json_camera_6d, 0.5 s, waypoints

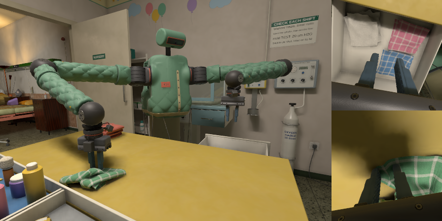R -266 217 646, 2 99 15, 98 1 -18, 22. L 345 46 876, -2 100 8, -86 -6 50, 29. Base. Camera 1143, -2 -99 -16
{"right": {"position": [-0.266, 0.217, 0.646], "rotation": [0.175, -0.151, 0.973, 0.984, 0.005, -0.177], "gripper": 0.022}, "left": {"position": [0.345, 0.046, 0.876], "rotation": [-0.501, 0.059, -0.863, -0.865, -0.060, 0.498], "gripper": 0.029}, "base": [0.000, 0.000, 0.000]}

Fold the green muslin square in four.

{"right": {"position": [-0.266, 0.219, 0.647], "rotation": [0.176, -0.152, 0.973, 0.984, 0.005, -0.177], "gripper": 0.009}, "left": {"position": [0.345, 0.046, 0.876], "rotation": [-0.501, 0.060, -0.863, -0.865, -0.060, 0.498], "gripper": 0.029}, "base": [0.000, 0.000, 0.000]}
